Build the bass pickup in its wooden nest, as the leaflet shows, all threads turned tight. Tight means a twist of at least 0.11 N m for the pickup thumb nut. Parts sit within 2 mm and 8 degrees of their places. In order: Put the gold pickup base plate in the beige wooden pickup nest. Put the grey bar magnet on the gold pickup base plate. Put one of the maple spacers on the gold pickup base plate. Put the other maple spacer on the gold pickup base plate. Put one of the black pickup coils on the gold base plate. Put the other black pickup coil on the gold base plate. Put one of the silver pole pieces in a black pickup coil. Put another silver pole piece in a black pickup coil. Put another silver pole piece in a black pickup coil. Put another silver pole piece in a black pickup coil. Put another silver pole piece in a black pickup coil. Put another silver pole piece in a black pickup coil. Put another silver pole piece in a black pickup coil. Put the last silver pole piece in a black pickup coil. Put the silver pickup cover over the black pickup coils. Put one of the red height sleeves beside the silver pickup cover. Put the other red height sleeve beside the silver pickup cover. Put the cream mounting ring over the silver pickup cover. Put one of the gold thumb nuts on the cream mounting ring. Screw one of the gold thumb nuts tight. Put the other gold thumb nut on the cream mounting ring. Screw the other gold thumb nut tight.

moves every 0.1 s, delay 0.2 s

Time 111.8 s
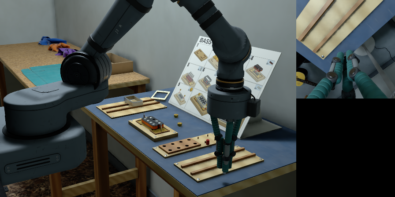C518 R543611461500600501589500545008e499499472

R477497548
R476500548
R476500546
R477500546
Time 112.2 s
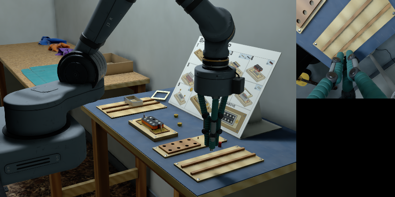C518 R536603476500600500589500545008e489494482

R477500547
R477500547
R477500547
R477500546
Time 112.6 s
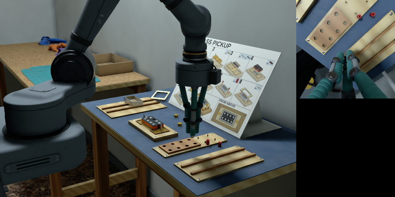C518 R526603497500600500589500545008e480492492

R477500546
R477500547
R476500547
R477500546e483506523
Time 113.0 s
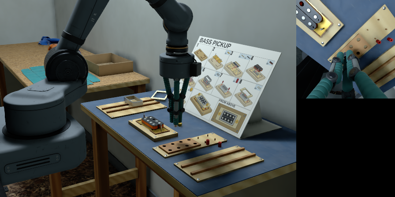C518 R515603517500600500589500545008e472492502

R478499544
R479500540
R485505531
R490510521
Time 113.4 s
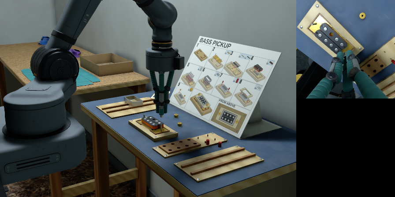C518 R505603538499600500589501545008e466494512

R495512511
R499512503
R500507500
R500502500500500500500
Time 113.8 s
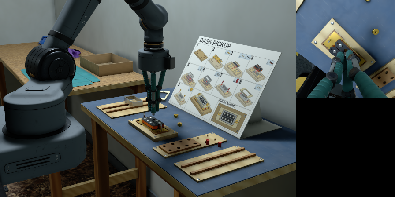C518 R500606547499600500589501545008e464497518

R500500500
hold
hold
R500502499
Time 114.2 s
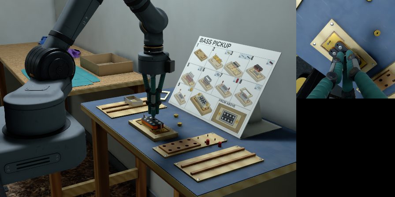C518 R500609548499600500589500545008e465498519

R500503500
R500504500500501500500
R501505500
R500506500
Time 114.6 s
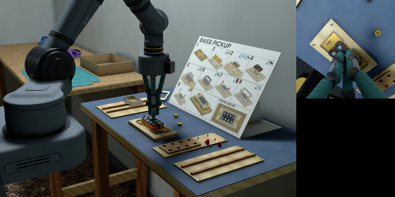C518 R500609548499600500589501545008e465498519

R500506500
R500505500
R500504500
hold
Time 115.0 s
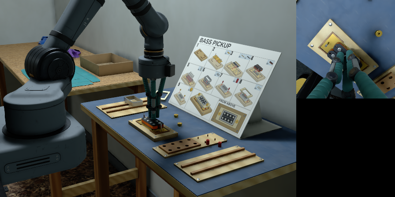C518 R500612548499600500590501544008e466499520

R500501500
hold
hold
R500501500500500500510
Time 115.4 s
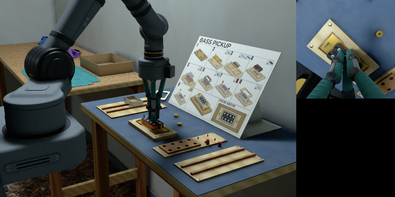C518 R500613548499600500590500544008e466500520

R500501500500500500508
hold
hold
R500497500
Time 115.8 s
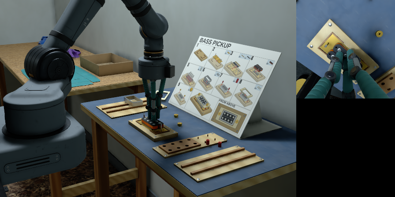C518 R500613548500600500590500544015e466500520

R500489500
R497483510500500500540
R490485526500500500540
R484490540500500500540
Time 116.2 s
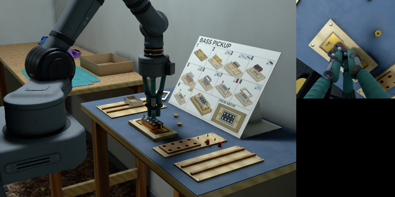C518 R500609548500600500590500544016e466499519

R482496547500500500540
R482498549500500500540
R482498549500500500540
R482498549501500500538
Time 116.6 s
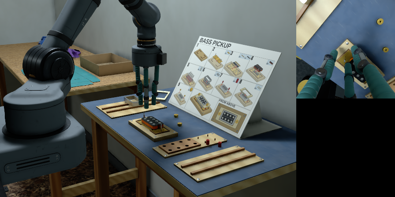C518 R494606566499600500590501544041e462500526

R482499549
R482498548
R482498548
R484499544
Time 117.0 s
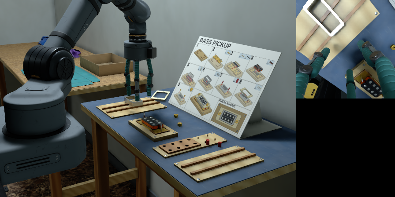C518 R486605587499600499590501544077e459508539

R487499538
R491501527
R495505515
R499505507
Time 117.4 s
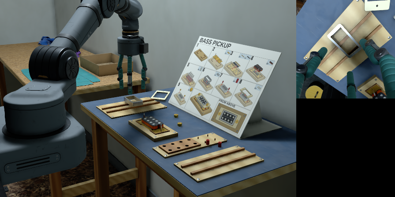C518 R479604605500600499590501544084e458520550

R500502503
hold
R500500500
hold
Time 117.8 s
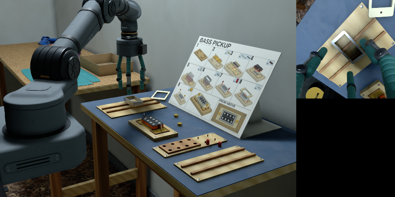C518 R478606608499600500590501544083e458524553

R500504500
R500511499
R500516499
R501517499
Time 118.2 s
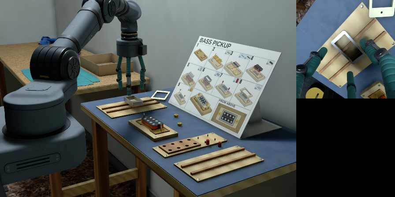C518 R478607608499600500590500544084e458524553

R501516499
R500513500
R499508500
hold
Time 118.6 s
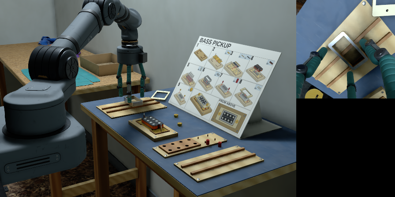C518 R478614607499600500590501544084e458526554

R500501500
hold
R500500500500501500482
hold
hold
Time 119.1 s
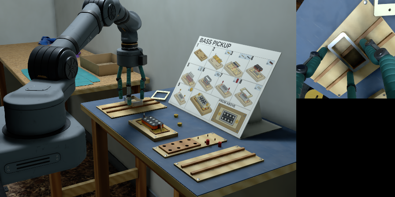C518 R478616607499600500590500544083e458526554

hold
hold
hold
R500495500500500500496
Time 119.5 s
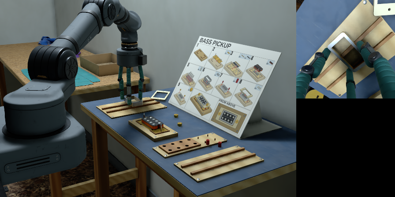C518 R478616607499600500590500543068e458526554

R501487500
R502478494
R505471484500499499500
R508474470501499499500
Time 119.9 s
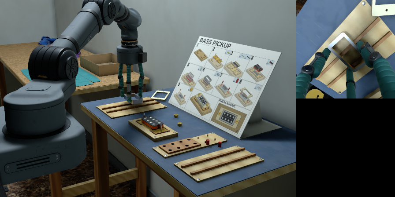C518 R478612607500600500590500543068e458525553

R511487457501499499500
R514497450501499499500
R515500449501499499500e497474468
R514500449e497479469
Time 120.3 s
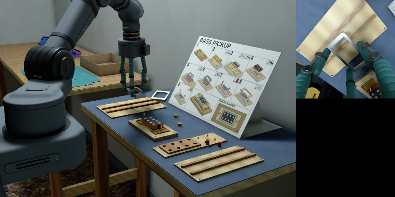C518 R482604592501600503589497545068e457511543

R513499448500499499500
R514499449501498499500
R514499449501498499500
R514500449500499499500
